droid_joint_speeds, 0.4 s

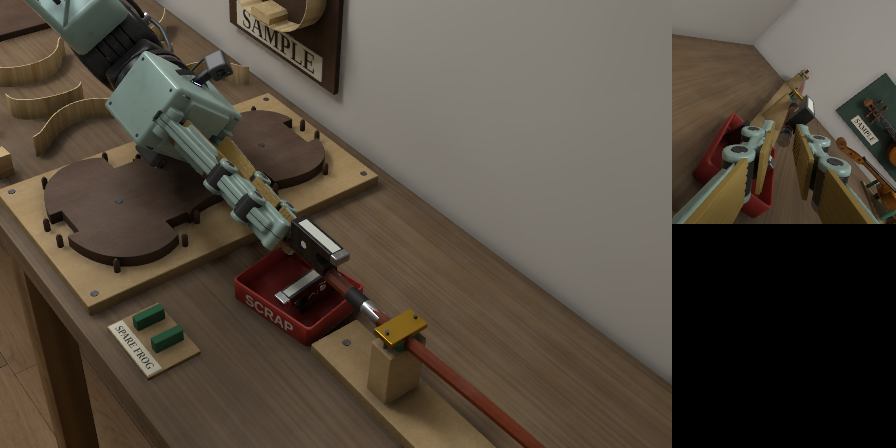R joints -10 75 71 -76 87 -74, 955 -169 75, 0 -99 -17, -76 -11 65, 24. Torso joints 161. Camera 548 -731 657, 50 58 -64, 78 -62 5

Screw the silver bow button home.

[0.00, 0.00, -0.01, 0.01, -0.01, -1.56, 0.86, 0.000]
